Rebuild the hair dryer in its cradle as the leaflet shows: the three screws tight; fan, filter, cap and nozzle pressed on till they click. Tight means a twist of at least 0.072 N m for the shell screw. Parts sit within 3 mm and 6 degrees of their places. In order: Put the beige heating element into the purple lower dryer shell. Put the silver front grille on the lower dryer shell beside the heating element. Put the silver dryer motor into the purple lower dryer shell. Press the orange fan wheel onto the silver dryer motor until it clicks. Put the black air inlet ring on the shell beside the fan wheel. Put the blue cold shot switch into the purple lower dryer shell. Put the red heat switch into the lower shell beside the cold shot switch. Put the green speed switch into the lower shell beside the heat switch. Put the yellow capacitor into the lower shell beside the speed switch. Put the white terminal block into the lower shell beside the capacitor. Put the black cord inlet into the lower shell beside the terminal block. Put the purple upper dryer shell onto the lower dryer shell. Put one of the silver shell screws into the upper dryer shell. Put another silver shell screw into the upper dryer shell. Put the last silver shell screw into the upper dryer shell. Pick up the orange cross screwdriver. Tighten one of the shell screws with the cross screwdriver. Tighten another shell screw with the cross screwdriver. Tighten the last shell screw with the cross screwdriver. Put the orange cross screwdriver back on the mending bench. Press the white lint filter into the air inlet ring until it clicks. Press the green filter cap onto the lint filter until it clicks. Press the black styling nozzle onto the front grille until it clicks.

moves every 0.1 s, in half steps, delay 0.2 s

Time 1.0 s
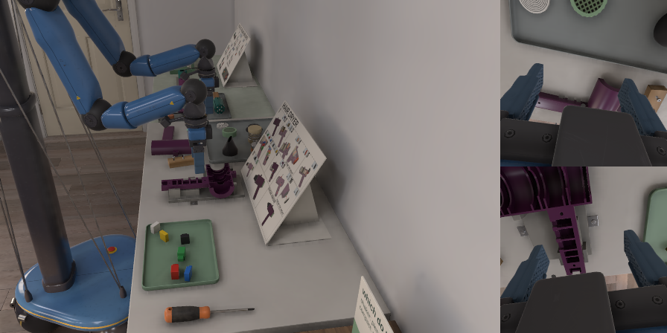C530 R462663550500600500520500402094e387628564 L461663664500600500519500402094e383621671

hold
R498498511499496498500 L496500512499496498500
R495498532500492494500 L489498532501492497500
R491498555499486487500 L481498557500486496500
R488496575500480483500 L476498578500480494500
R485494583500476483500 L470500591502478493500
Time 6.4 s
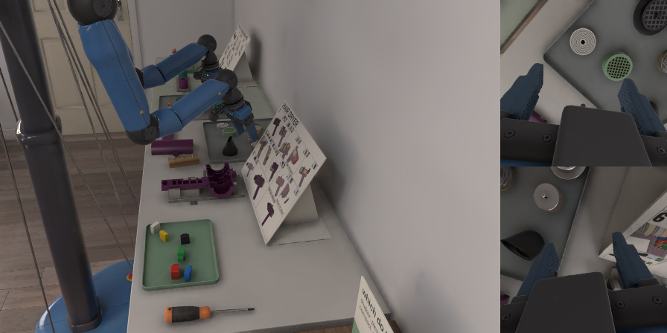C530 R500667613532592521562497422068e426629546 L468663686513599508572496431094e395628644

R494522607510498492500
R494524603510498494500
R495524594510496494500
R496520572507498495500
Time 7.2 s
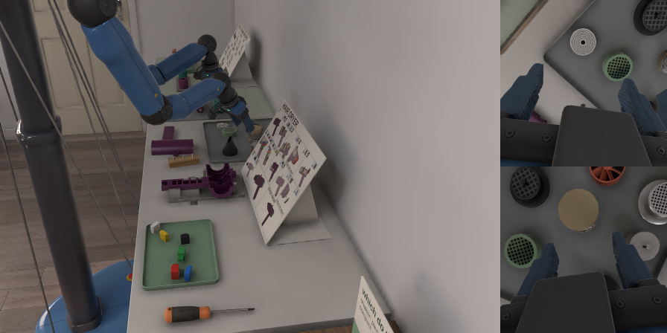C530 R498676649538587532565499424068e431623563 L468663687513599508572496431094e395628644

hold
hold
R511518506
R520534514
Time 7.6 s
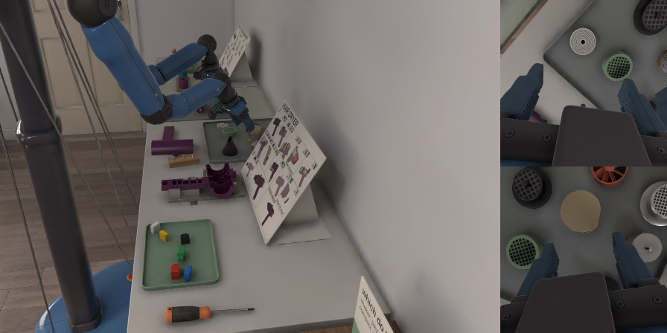C530 R498676649538587532565500424068e431623563 L468663686513599508572496431094e395628644

R524542517
R522544517
R516536513
R512526508
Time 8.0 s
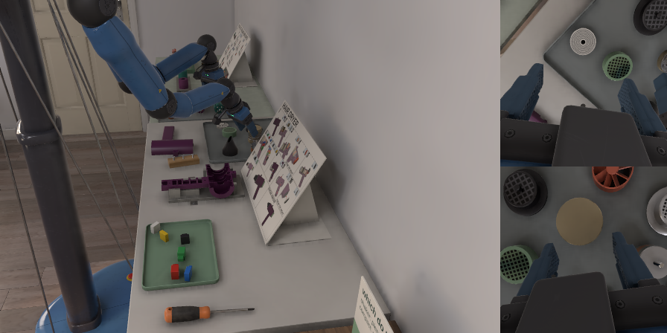C530 R503685652538587532565500424068e436619569 L468663687513599508572496431094e395628644

R509522507
R507516508
R503508503
hold
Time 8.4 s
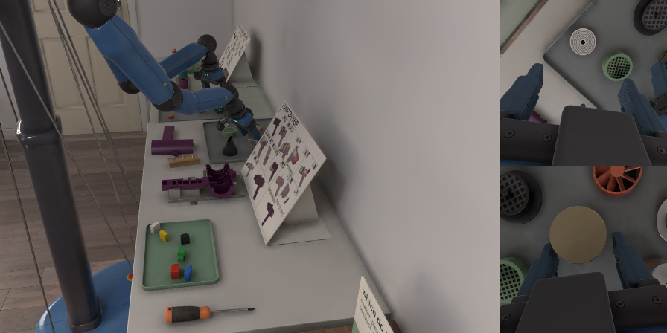C530 R505690654538587532565500424068e439615573 L468663686513599508572496431094e395628644

R499500498500502500500
R500500500
hold
hold
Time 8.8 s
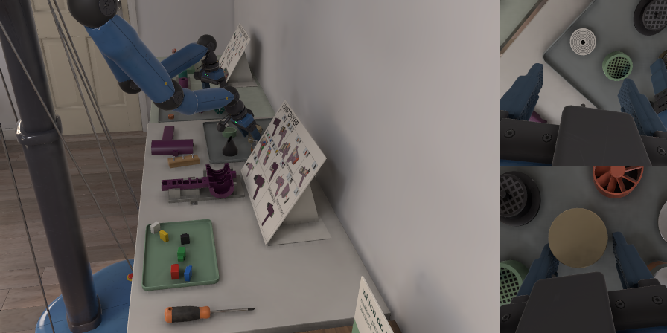C530 R505690654538587532564500423068e439615573 L468663687513599508572496431094e395628644

R500500500500500500460
R500500500500500500460
R499498498500500500460
hold
R500500500500500500460
R500500500500500500490
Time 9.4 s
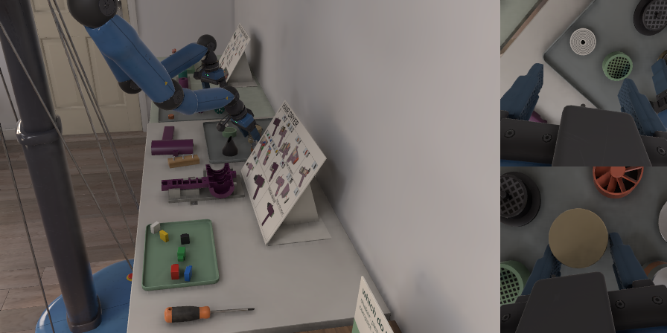C530 R505690654538587532564500423052e439615573 L468663687513599508572496431094e395628644

R500496500500500500490
R500476500500500500490
R498452501
R495430493501506504500
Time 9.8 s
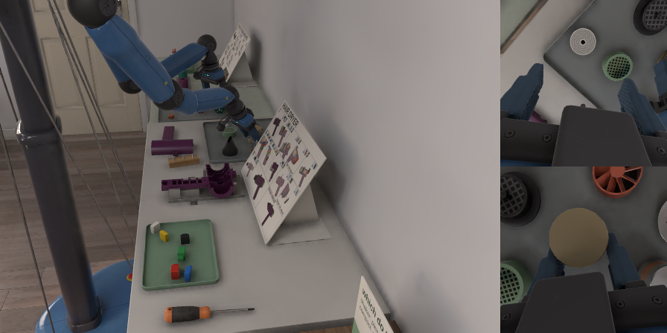C530 R505688654538587532564500423052e439616572 L468663687513599508572496431094e395628644

R492418479504516511500
R480438443510540531500
R469466409517562549500
R464484394522572558500
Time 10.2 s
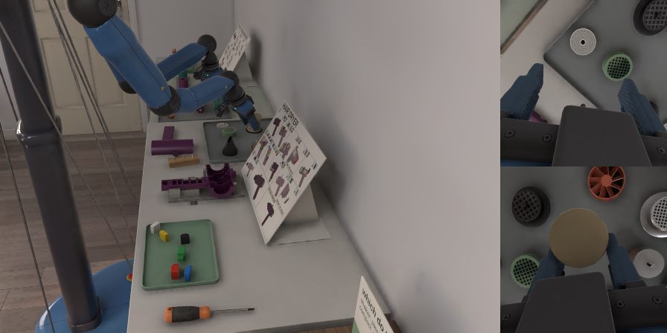C530 R503673648533590530551509414052e436620566 L468663687513599508572496431094e395628644

R463490392523574560500
R463490392524572562500
R462488395526568561500
R461488397525566559500
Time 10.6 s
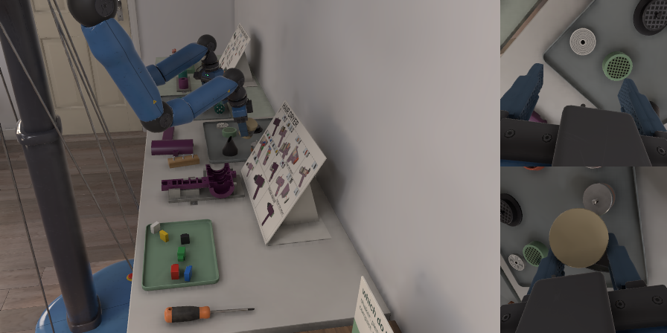C530 R495670625509593534490535407052e432627551 L469663686513599508572496430094e395628644

R462488397527564558500
R464488396529560558500
R465490398530556555500
R466494400530552555500
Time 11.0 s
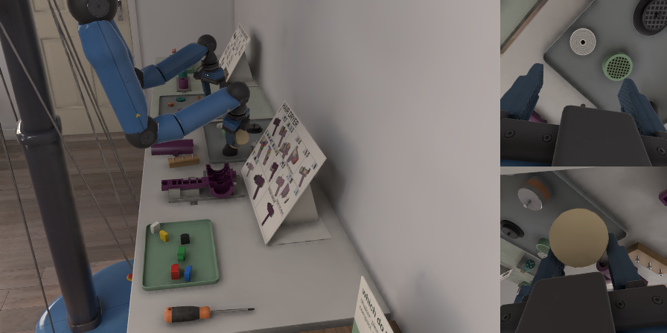C530 R487667602490584553434535433052e422631536 L468663687513599508572496431094e395628644

R468500399532548554500
R472508404531542548500
R473516412529536542500
R479516433524528534500
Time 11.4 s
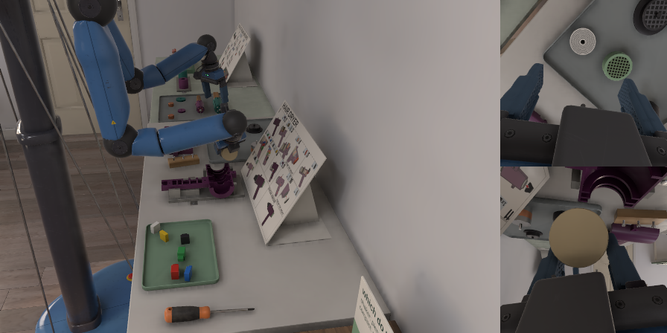C530 R480667580484563576406514469052e410633529 L468663686513599508572496430094e395628644

R487514454517520521500
R495508476509510512500
hold
hold
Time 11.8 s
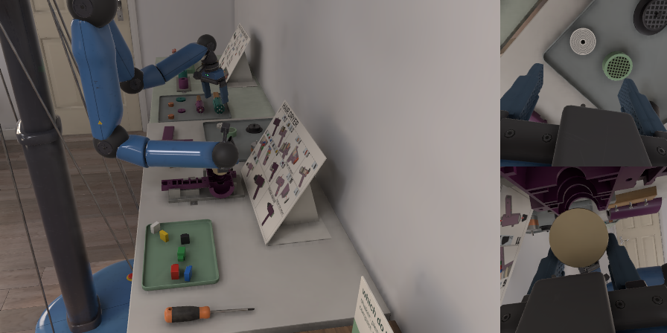C530 R477670569487550586401500484052e406633529 L468663686513599508572496431094e395628644

hold
hold
R500500504
R498502507
R497502510
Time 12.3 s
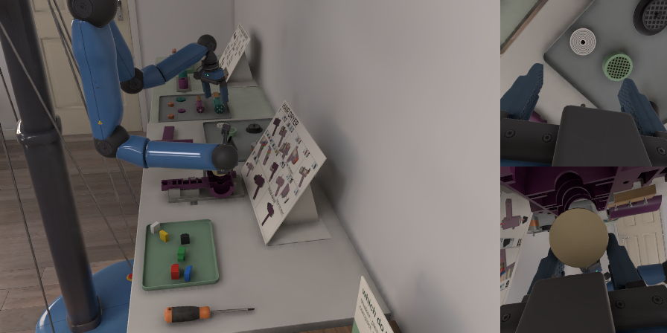C530 R477670570486550586401500484052e406633529 L468663687513599508572496431094e395628644

R498502511
R498502511
R497502510
R497502510
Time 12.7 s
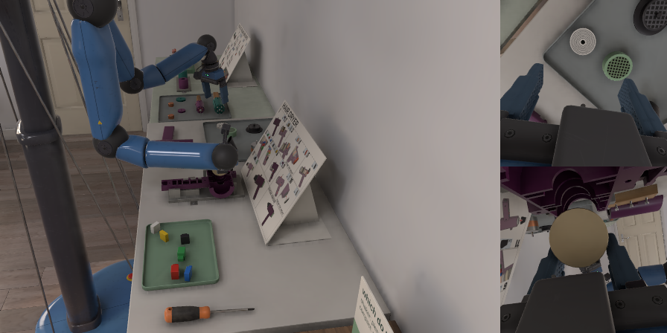C530 R477670572486550586401500484052e406633529 L468663687513599508572496431094e395628644

R497502510
R498502511
R498500511
R497500510
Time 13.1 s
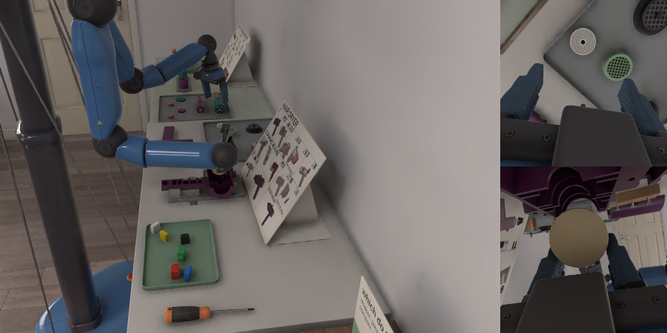C530 R476671574486550586401500484052e405633529 L468663686513599508572496431094e395628644

R497502510
R498502511
R498502511
R499502509
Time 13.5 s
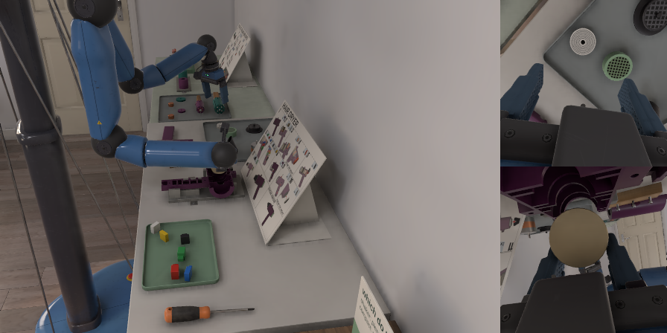C530 R476672577486550586401500484052e404633529 L468663687513599508572496431094e395628644

R499502509
R498504507498498501500
R498506505
R500506504
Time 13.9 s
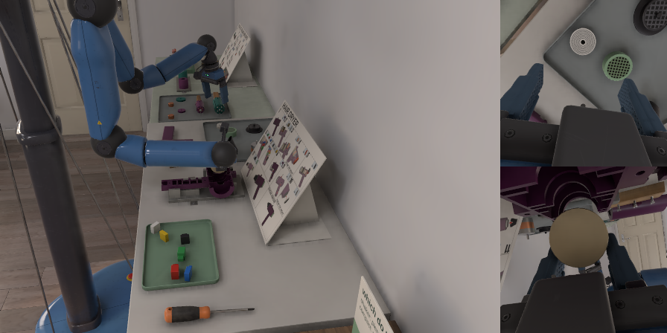C530 R475672579486550585401499484052e404633529 L468663687513599508572496431094e395628644

R499506503
R500506500
R500508500
R500508500
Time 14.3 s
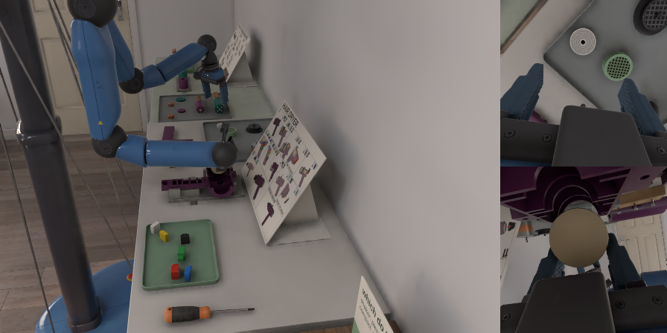C530 R475674580485551585401499484052e405633529 L468663687513599508572496431094e395628644

R500508500
R499506498
R499506496
R499508496
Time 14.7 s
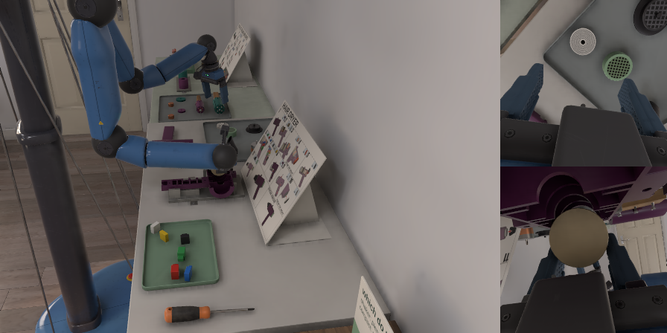C530 R475676580485551585401499484052e405633529 L468663687513599508572496431094e395628644

R499508498
R500510500
R500510500
R500510500
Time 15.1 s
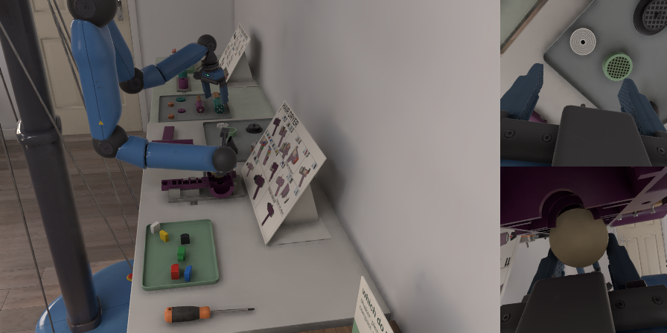C530 R475677579485551585401499484052e405633529 L468663687513599508572496431094e395628644

R500510500
hold
hold
hold
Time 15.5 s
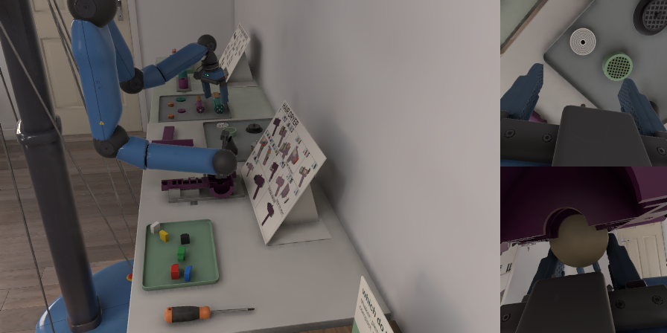C530 R475680579485551585401499484052e406633529 L468663687513599508572496431094e395628644

R498500501500500500515 L500500500500500500472
R500500500500500500513
R500500500
hold
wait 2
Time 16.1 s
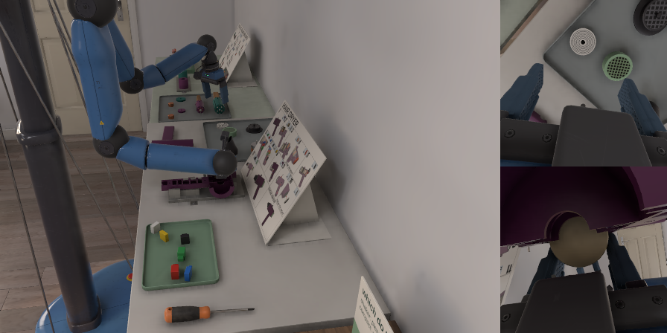C530 R475680579485551585401499484065e406633529 L468663687513599508572496431083e395628644

hold
hold
R499488498 L507500491502502499500
R500470494 L525502475505506496500
R505456485500504500500 L544506458508510493500
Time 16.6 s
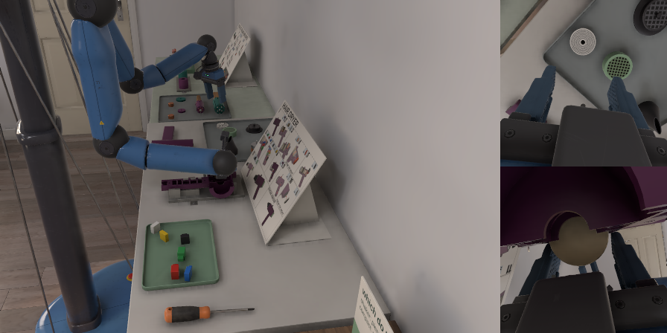C530 R475680579485551585401499484065e406633529 L469663686513599508572496430066e395628644

R512446476500508500500 L559510441509514490500
R524452461502514499500 L570514430510516488500
R534476442502522499500 L575518428512518487500
R535494440500524500500 L575522426512518487500
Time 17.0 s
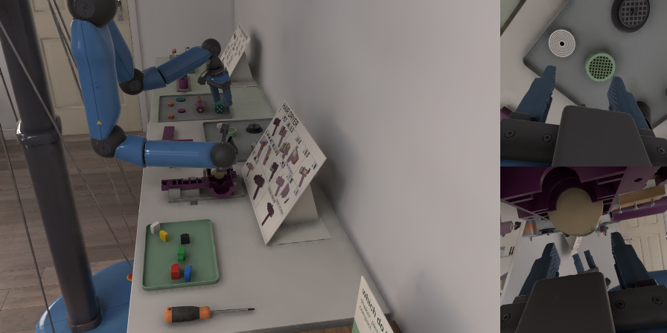C530 R477670575489551585401499488065e404633529 L479665676519597512565497424066e397628639

R527498453500520500500 L575526426511520485500
R517500472500512500500 L575528428511520483500
R506500489 L575528428511520483500
L575528426509520484500
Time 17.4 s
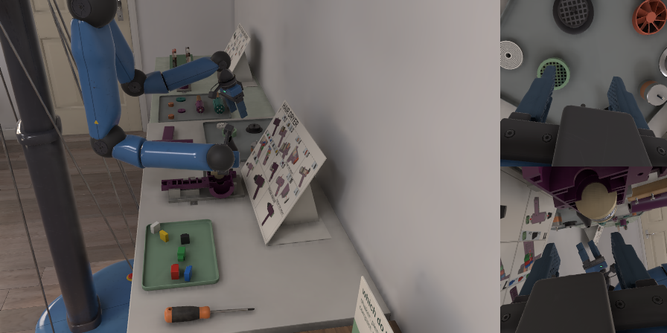C530 R484668564503550586400500504065e404633530 L496670660531593518553498415066e400627634

L575532426509522484500
L572534430507522484500
L567536434507520484500
R500500500 L556532444506518487500
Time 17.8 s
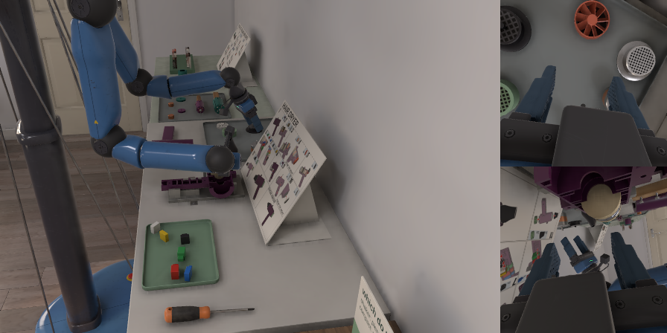C530 R484668563504550586400499505065e404633529 L512677644544588518539500408066e407624630

L539524462503514490500
L524514478500508494500
hold
hold
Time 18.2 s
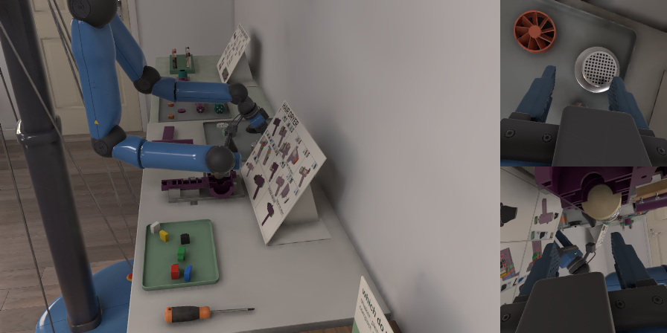C530 R484668563504550586400499505065e404633529 L523684633553583516528500404066e413621627

L498498501500500500500
L500500500
hold
hold
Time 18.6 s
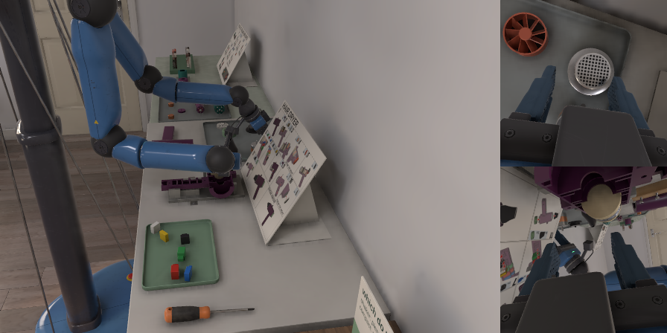C530 R484668563504550586400500505065e404633529 L524684633554583515527500404066e413621627

L500498500500500500496
hold
L500500500
L503504497500500500506
L506504493
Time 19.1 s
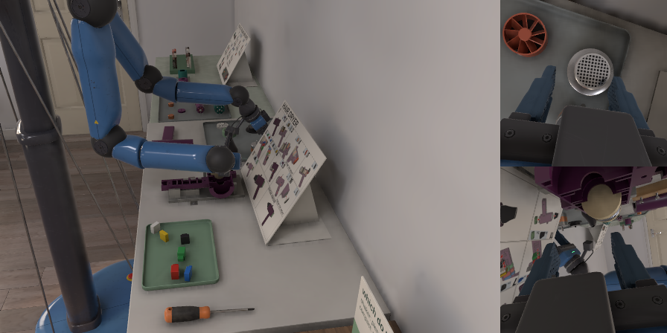C530 R484668563504550586400500505065e404633529 L524684633554583515527500404062e414621627

L508504493
L508504493
L508506493
L507506495
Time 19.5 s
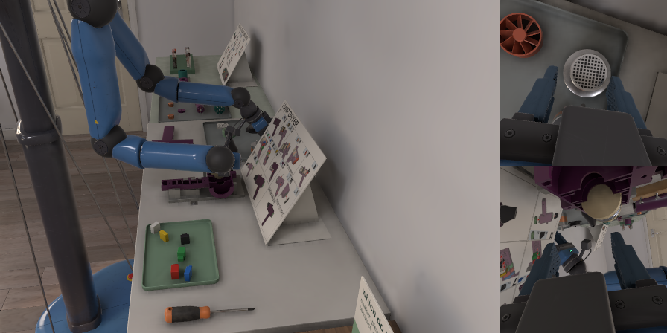C530 R484668563504550586400499505065e404633529 L526685631554583515527500404062e416620627

L506506498
L506508500
L505508502
L505508502
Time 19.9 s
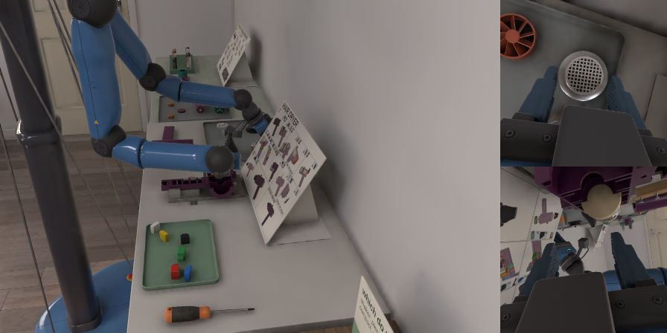C530 R484668563504550586400500505065e404633529 L527687630554583515527500404062e418619626

L505508502
L505508502
L505508502
L507508502
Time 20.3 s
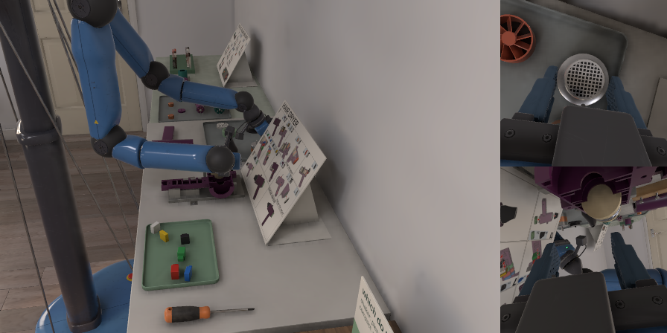C530 R484668563504550586400499505065e404633529 L528689631554583515527500404062e420617626

L507508502
L505508502
L503504501
hold
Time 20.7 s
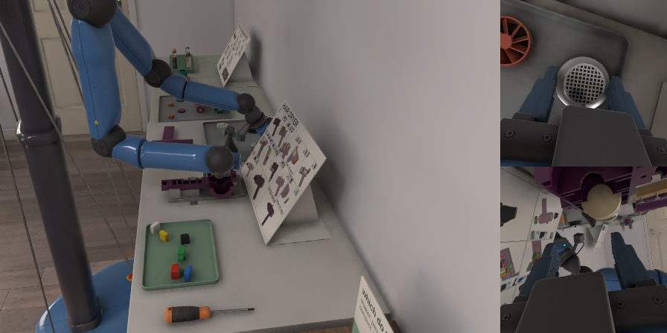C530 R484668563504550586400499505065e404633529 L530691631554583515527500404062e423615627

hold
L498500501500500500460
L498500501500500500460
L500500500500500500460
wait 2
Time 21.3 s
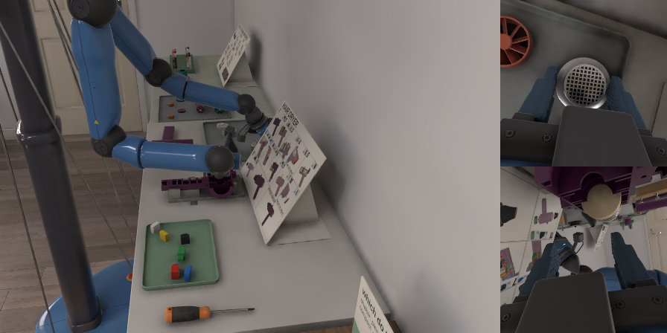C530 R484668563504550586400500505065e404633529 L530691632554583515527500404062e423615627

L500500500500500500490
L500496500500500500490
L500476500500500500490
L499452498
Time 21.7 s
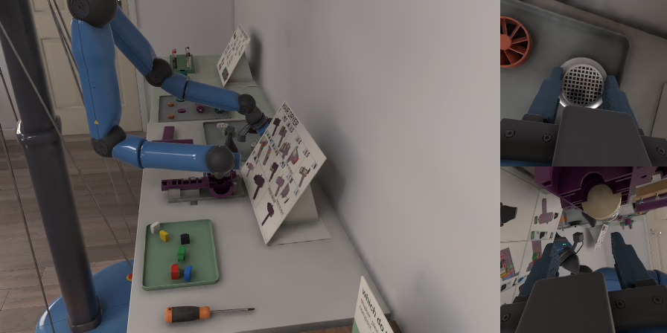C530 R484668563504550586400500505065e404633529 L530691631554583515527500404050e423615627

L496428495495498498500
L486418491485492495500
L461438472460476490500
L436468452433462487500
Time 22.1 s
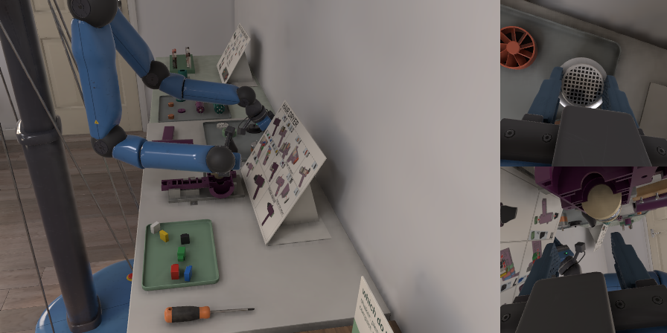C530 R484668563504550586400499505065e404633529 L529679631555583513529496404050e417619627

L424486441421456496500
L419490441418460510500
L419492439419464523500
L419494439420468531500
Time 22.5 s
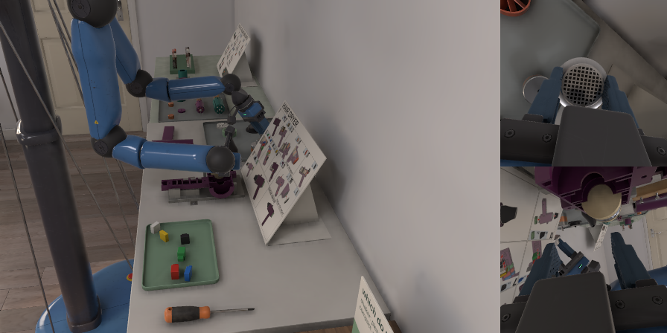C530 R484668563504550586400500505065e404633529 L515672620558581489552453429050e400628629

L419494439422474536500
L418496442424478542500
L417500440429480549500
L418504442433482554500
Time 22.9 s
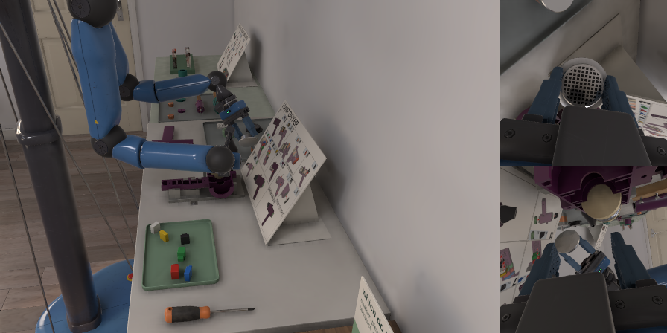C530 R484668563504550586400499505065e404633529 L497670607546576454577440477050e390630631

L422516448442484561500
L430524456452486565500
L447522467467490553500
L466518479478496538500
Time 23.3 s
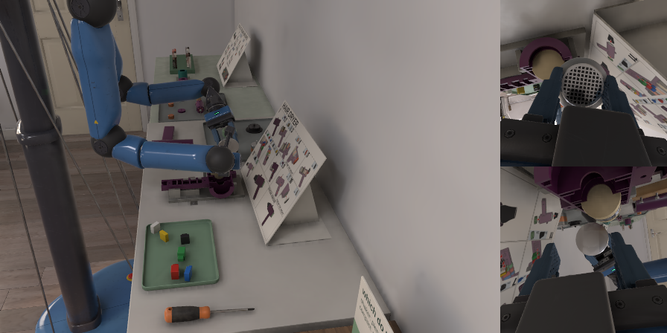C530 R484668563504550586400500505065e404633529 L480673595525562426596475511050e386631631

L480510488488498520500
hold
hold
hold
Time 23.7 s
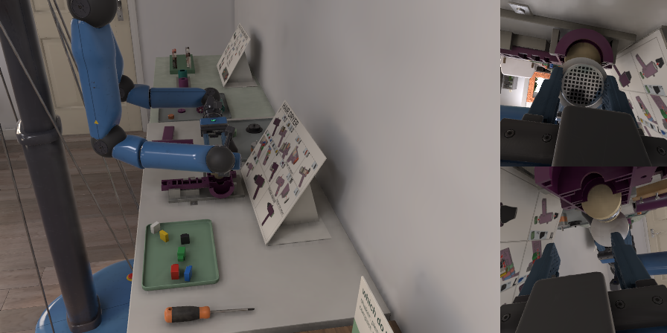C530 R484668563504550586400499505065e404633529 L473676591514556418599500516050e387631631

L501500497
L502504495501502502500
L503506492
L503506492
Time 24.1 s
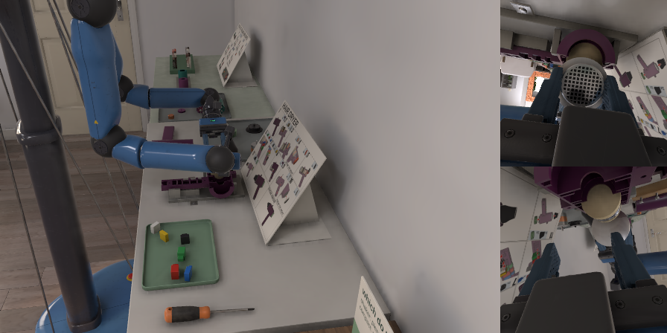C530 R484668563504550586400500505065e404633529 L474676591514556418599500516050e387631631

L502506493502500499500
L500506496
L499506498
L500506500
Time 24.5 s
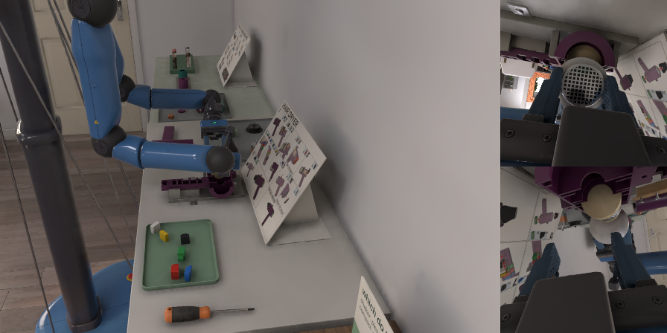C530 R484668563504550586400499505065e404633529 L474677589513557419599500515050e388631631

L500508500
L500508500
L500508500
L500510500
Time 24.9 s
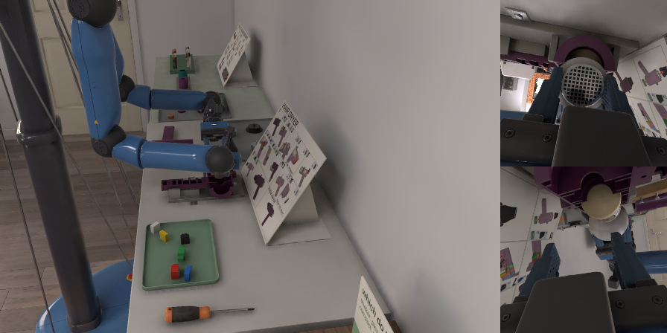C530 R484668563504550586400500505065e404633529 L474679589513557419599500515050e388631631

L500510500
L500510500
L500510500
L500510500
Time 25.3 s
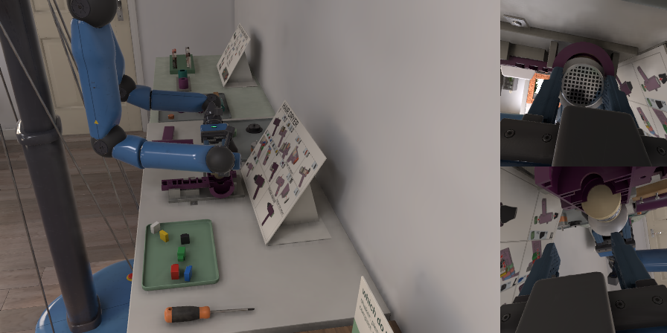C530 R484668563504550586400500505065e404633529 L474681589513557419599500515050e389631631

L500510500
L500510500
L500508500
hold
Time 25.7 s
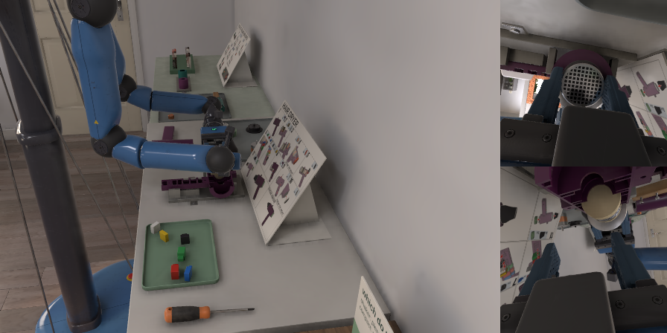C530 R484668563504550586400499505065e404633529 L474684589513557419599500515050e390631631

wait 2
R500500500500500500492 L498500501500500500517
hold
L500500500
hold
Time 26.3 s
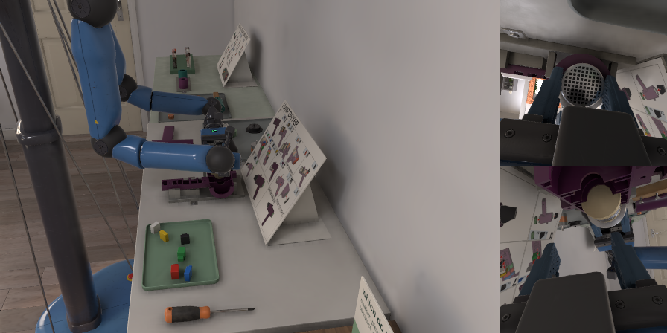C530 R484668563504550586400499505065e404633529 L474685589513557419599500515050e390631631

hold
hold
L498494507
L496486519
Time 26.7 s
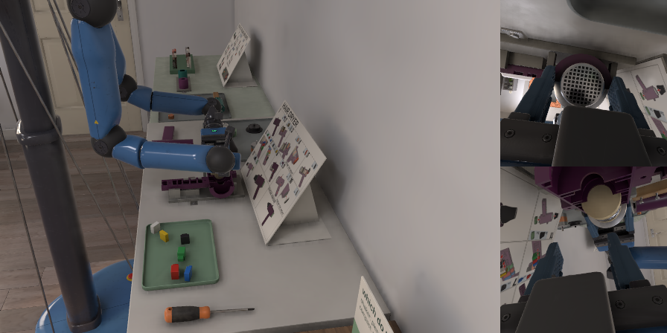C530 R484668563504550586400499505057e404633529 L474685589513557419599500515067e390630631

R502494510493494494500 L496472523
R503488529483482483500 L498454518
R507484551472468472500 L494448528504496500500
R511484569462456461500 L485456551514486497500
